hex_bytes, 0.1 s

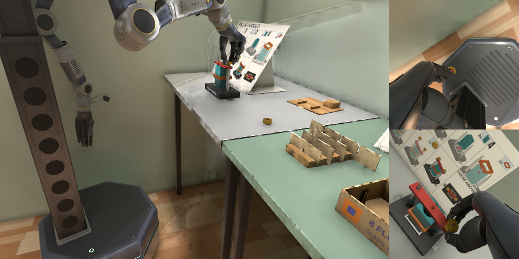R 132 168 949, -1 100 1, 77 0 64, 19, tips 14 30 124, 24 64 125, 6 65 125, -10 43 56, -22 41 51. L -480 545 1007, 26 69 -68, 40 -72 -57, 96, tips 15 12 123, 21 -106 124, 4 -106 125, -13 -107 122, -28 -104 102. Base. Camera 1109, 1 43 90, 100 -1 0

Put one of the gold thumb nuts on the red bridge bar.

800800800801805A9AF337FF7F1807800800800800800800800800800800800800800800800800800800000800800800800800800800800800800800800800800800800800800
